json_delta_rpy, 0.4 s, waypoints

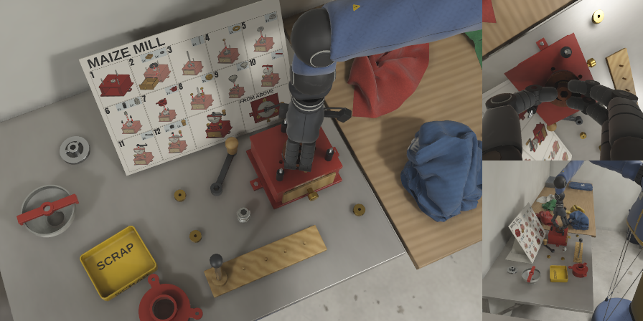R 629 -282 105, -7 5 -100, -78 62 9, 15, tips 0 -20 157, 15 17 160, -15 17 159. Base. Camera 249 66 1213, 35 -19 -92, -50 -86 -1

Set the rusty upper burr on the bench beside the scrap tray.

{"arm": {"position": {"x": 1.0, "y": 0.2, "z": 20.3}, "grip": 0.00, "thumb": {"thumb_x": 0.0, "thumb_y": 4.7, "thumb_z": -1.8}, "index": {"index_x": 0.0, "index_y": -5.6, "index_z": -2.8}, "middle": {"middle_x": 0.0, "middle_y": -4.5, "middle_z": -2.5}}}
